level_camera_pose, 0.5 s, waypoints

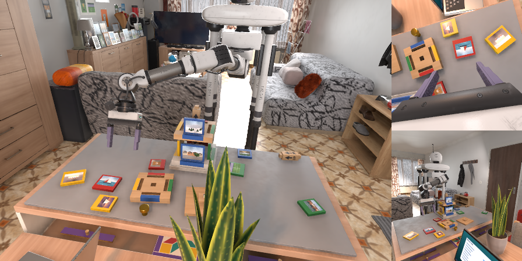R -249 443 728, -6 89 -46, -98 2 17, 90. Base. Camera 568, 1 46 89, 100 -3 0
R438611432494589454402502517090 B500500500

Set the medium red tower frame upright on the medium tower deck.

R427620416487562422402501517090
